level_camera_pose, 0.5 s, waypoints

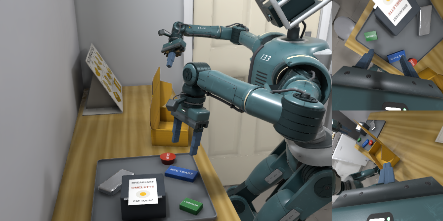R 10 387 1515, -22 63 -74, -75 38 55, 0. L 46 455 864, -16 99 -4, -56 -5 82, 74. Base. Camera 1425, -1 38 93, 100 1 0
R502597629478563426425538555000 L511614466484599496444495582074 B500500500

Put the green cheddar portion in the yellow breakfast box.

L518640450485596478416499554074
